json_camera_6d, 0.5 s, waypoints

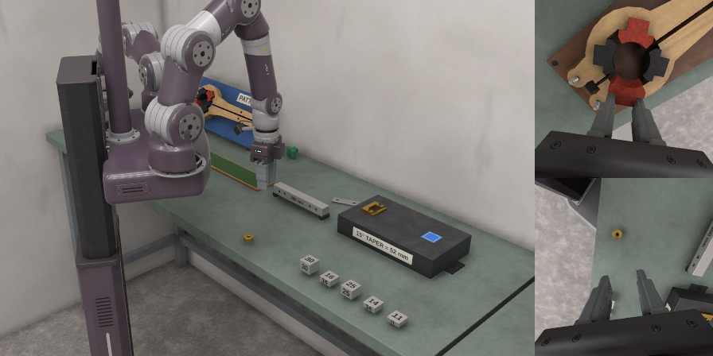R -2 10 1720, 0 90 44, 42 -40 82, 38. L -569 -173 2322, 1 90 43, -5 43 -90, 27. Base. Camera 961, 0 -90 -44
{"right": {"position": [-0.002, 0.010, 1.720], "rotation": [-0.907, -0.183, 0.378, 0.420, -0.395, 0.817], "gripper": 0.038}, "left": {"position": [-0.569, -0.173, 2.322], "rotation": [0.999, 0.012, -0.046, -0.046, 0.434, -0.900], "gripper": 0.027}, "base": [0.000, 0.000, 0.000]}

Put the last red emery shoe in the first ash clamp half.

{"right": {"position": [-0.002, 0.010, 1.720], "rotation": [-0.907, -0.185, 0.378, 0.420, -0.395, 0.817], "gripper": 0.038}, "left": {"position": [-0.570, -0.156, 2.330], "rotation": [0.999, 0.012, -0.046, -0.047, 0.440, -0.897], "gripper": 0.000}, "base": [0.000, 0.000, 0.000]}
